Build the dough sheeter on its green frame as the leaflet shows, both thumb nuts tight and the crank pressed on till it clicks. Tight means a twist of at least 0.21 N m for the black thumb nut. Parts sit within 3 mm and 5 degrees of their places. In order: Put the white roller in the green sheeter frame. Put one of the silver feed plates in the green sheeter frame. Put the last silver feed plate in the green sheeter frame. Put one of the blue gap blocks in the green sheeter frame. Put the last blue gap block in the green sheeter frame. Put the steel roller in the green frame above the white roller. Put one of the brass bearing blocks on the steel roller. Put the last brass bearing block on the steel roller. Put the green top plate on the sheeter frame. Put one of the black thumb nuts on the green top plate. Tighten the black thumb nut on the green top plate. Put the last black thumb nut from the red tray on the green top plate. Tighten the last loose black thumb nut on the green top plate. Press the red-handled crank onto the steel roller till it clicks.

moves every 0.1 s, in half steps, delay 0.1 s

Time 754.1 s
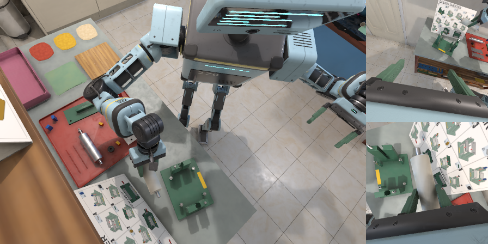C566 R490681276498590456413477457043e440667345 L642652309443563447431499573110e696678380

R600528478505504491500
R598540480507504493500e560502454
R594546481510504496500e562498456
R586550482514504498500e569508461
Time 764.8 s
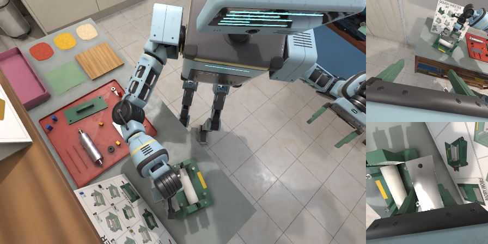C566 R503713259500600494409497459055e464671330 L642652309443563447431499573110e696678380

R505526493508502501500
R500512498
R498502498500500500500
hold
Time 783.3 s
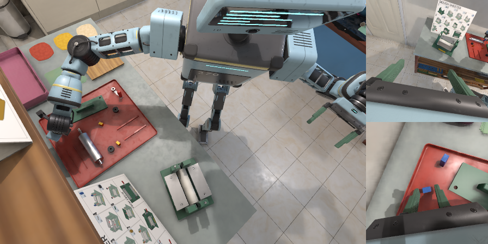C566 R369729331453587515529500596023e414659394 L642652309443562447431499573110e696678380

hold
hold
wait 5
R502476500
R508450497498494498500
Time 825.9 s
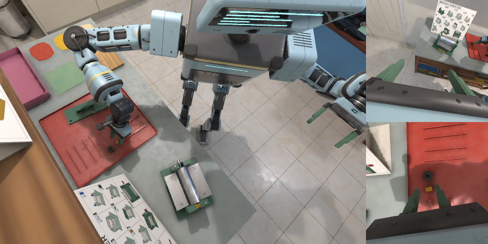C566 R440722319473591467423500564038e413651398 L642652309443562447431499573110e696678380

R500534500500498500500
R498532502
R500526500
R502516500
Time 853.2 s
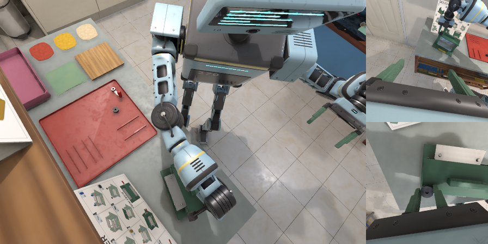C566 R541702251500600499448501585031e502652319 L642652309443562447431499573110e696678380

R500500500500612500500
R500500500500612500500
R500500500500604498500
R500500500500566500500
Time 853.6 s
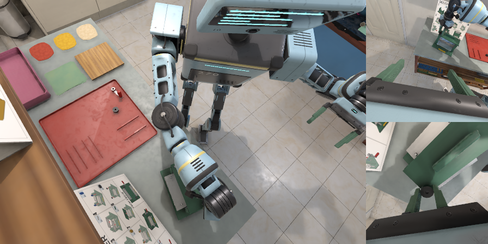C566 R541702251500600499518501598031e503653319 L642652309443562447431499573110e696678380

R500500500500522500514
R500500500500504500508
R500500500500500500500
hold
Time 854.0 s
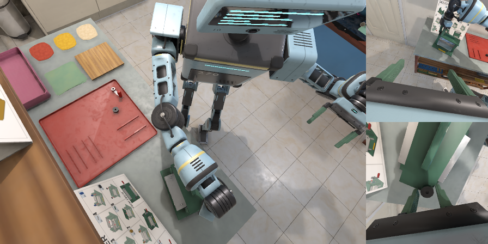C566 R541702251500600499546501589039e502653319 L642652309443562447431499573110e696678380

R500500500500492500500
R500500500500454500500
R500500500500412500500
R500500500500392500500
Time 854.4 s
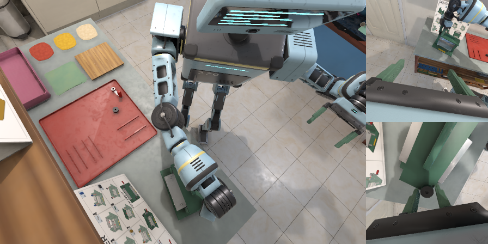C566 R541702251500600499523501597039e502652319 L642652309443562447431499573110e696678380

R500500500500390500500
R500500500500388500500
R500500500500388500500
R498500500500388500500
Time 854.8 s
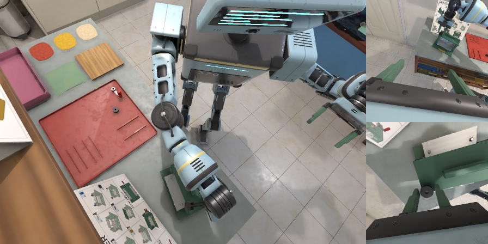C566 R541702252501600499453501588039e502652319 L642652309443562447431499573110e696678380

R498500500500390500500
R500500500500388500500
R500500500500388500500
R500500500500388500500
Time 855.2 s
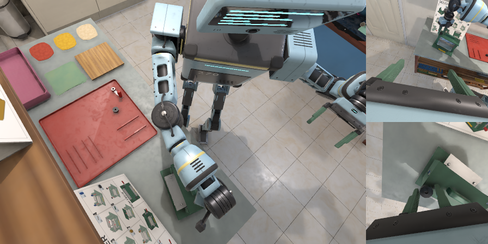C566 R541702252500600500401500514039e502650318 L642652309443562447431499573110e696678380

R500500500500388500500
R502500500500388500500
R502500500500390500500
R500500500500388500500
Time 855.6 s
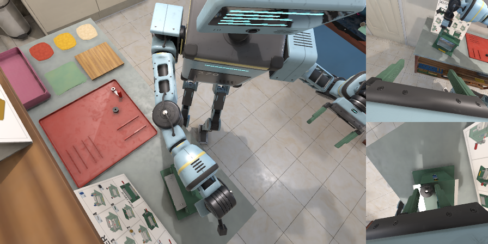C566 R541702252500600500417500444039e502650318 L642652309443562447431499573110e696678380

R500500500500388500500
R500500500500388500500
R500500500500390500500
R500500500500388500500e498506500
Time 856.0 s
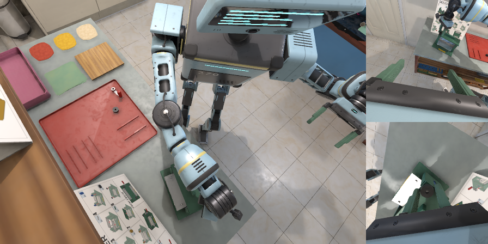C566 R541702251499600499487499401039e502649318 L642652309443562447431499573110e696678380

R500500500500388500500
R500502500500390500500
R498500498500390500500
R500500500500388500500
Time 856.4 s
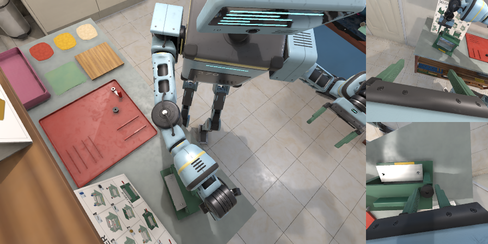C566 R541702251500600499564499424039e502649318 L642652309443562447431499573110e696678380

R500500500500388502500
R500500500500388502500
R502500500500396500500
R500500500500436500500
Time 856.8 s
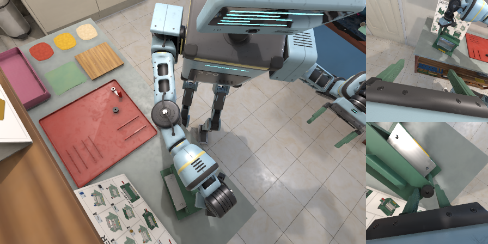C566 R541702251499600498600500497039e501649318 L642652309443562447431499573110e696678380

R500500500500476500500
hold
R500500500500500500461
hold
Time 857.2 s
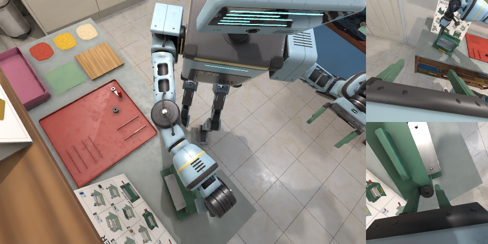C566 R541702251500600498596500526038e501648318 L642652309443562447431499573110e696678380

hold
hold
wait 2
R500500500500548500500
R500500500500594500500
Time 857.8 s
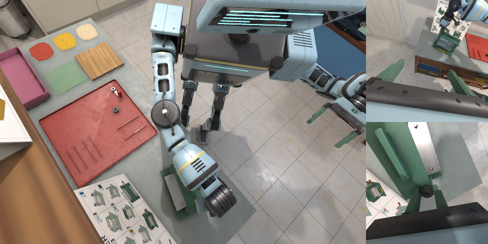C566 R541702251500600498596500526031e501648318 L642652309443562447431499573110e696678380

R500500500500610500500
R498500500500612500500
R498500500500612500500
R498500500500610500500
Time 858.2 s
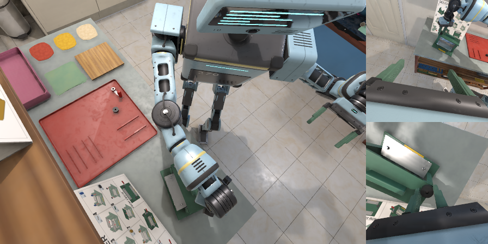C566 R541702251499600499582500443031e502649318 L642652309443562447431499573110e696678380

R498500500500612500500
R498500500500612500500
R498500500500612500500
R498500500500612500500
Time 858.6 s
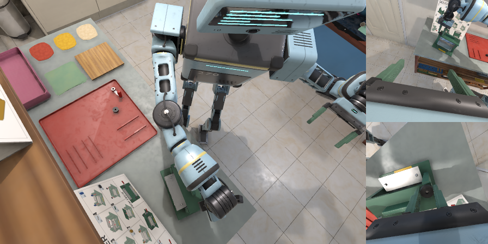C566 R541702251499600499514500401031e503649318 L642652309443562447431499573110e696678380

R498500500500612500500
R498500500498610500500
R498500500498610500500
R498500500500612500500
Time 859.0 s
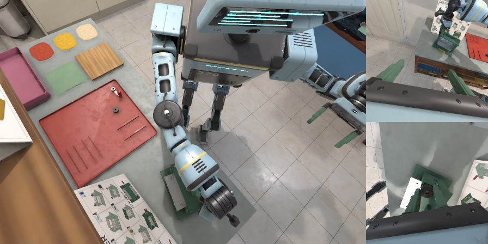C566 R541703251500600500435500424031e503649318 L642652309443562447431499573110e696678380

R498500500500612500500e498512502
R498500500498612500500
R498500500500612500500
R498500500500612500500
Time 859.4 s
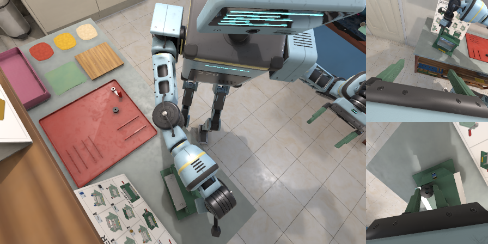C566 R541703251500600500401500487031e502651319 L642652309443562447431499573110e696678380

R498500500500612500500
R498500500500612500500
R498500500500610500500
R498500500500612500500
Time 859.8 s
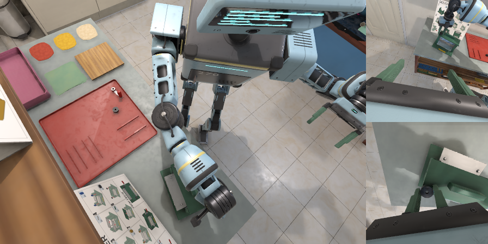C566 R541703251500600499424501565031e502652319 L642652309443562447431499573110e696678380

R498500500500612500500
R500500500500612500500
R500500500500612500500
R500498500500604500500
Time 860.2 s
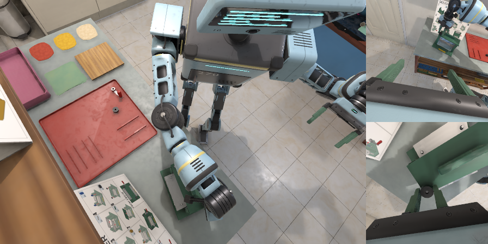C566 R541703251500600499508501600031e503653319 L642652309443562447431499573110e696678380

R500498500500566500500
R500498500500524500514
R500498500500504500508
R500500500
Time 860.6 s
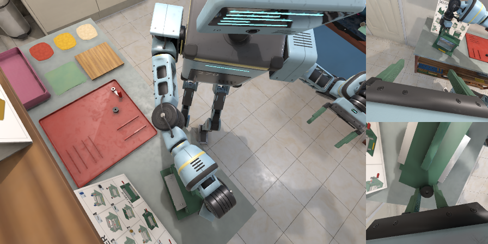C566 R541703251500600499546501589037e503653319 L642652309443562447431499573110e696678380

hold
R500500500500490500500
R500500500500452500500
R500500500500412500500
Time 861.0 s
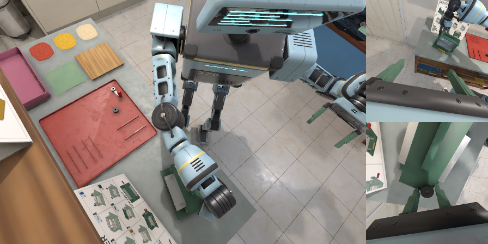C566 R541703251500600499539501592039e503653319 L642652309443562447431499573110e696678380

R500500500500392500500
R500500500500388500500
R500500500500388500500
R500500500500388500500
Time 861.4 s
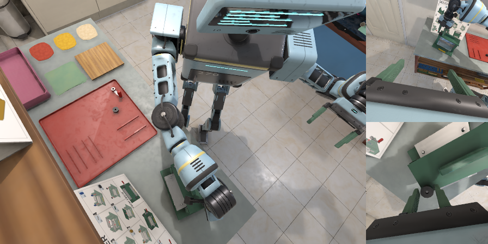C566 R541703251500600499472501596039e502652319 L642652309443562447431499573110e696678380

R500500500500390500500
R500500500500388500500
R500500500500388500500
R500500500500390500500
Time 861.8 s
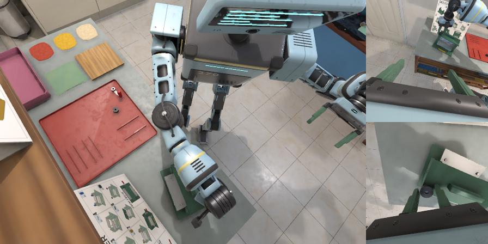C566 R541703251500600500406500533039e502651318 L642652309443562447431499573110e696678380

R500500500500390500500
R500500500500388500500
R500500500500388500500
R500500500500388500500
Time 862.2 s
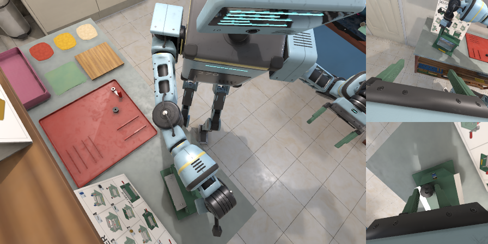C566 R541703251500600500407500462039e502650318 L642652309443562447431499573110e696678380

R500500500500388500500
R500500500500388500500
R500500500500388500500
R500500500500390500500
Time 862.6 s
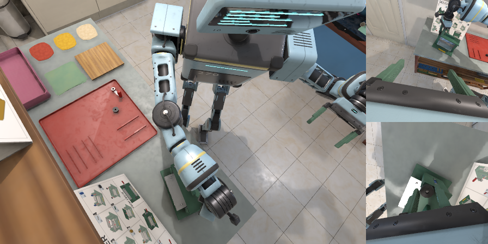C566 R541703251500600499467499406039e502649318 L642652309443562447431499573110e696678380

R500500500500390500500
R500500500500388500500
R500500500500388500500
R500500500500388502500
